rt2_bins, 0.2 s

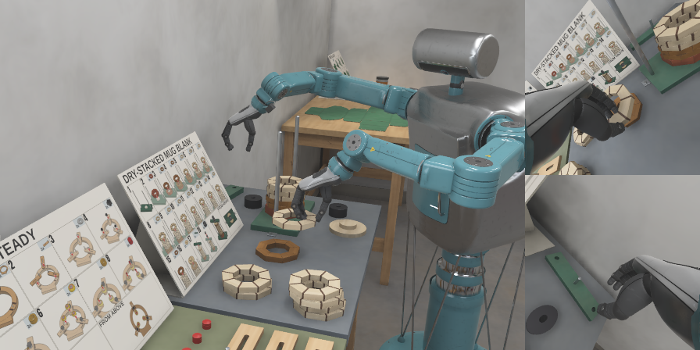R 656 -300 172, 0 0 -100, 91 -42 0, 41, tips 15 19 125, 21 75 125, 4 75 125. L 565 143 111, 1 0 -100, -92 39 -1, 18, tips 15 -30 124, 21 -63 125, 4 -64 125. Base. Camera 1036 1387 652, -25 -92 -31, -97 25 4

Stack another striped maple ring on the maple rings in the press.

0 128 128 128 128 128 128 146 128 128 128 128 128 128 128 128 128 99 104 137 128 128 122 247 128 128 128 128 128 128 128 128 128 128 128 128
